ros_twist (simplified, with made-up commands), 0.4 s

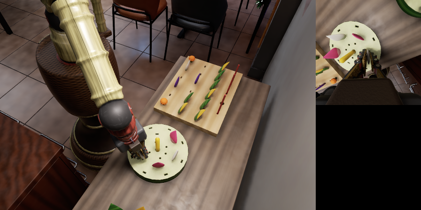R 633 -93 907, 3 16 -99, -16 -97 -16, 11. Base. Camera 935 -266 1640, -46 39 -80, 66 75 -1

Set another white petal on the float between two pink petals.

twist: {linear: {x: -0.003, y: 0.001, z: -0.024}, angular: {x: 0.00, y: 0.00, z: 0.00}}
gripper: {position: 0.011}
cmd_vel: {linear: {x: 0.000, y: 0.000}, angular: {z: 0.000}}
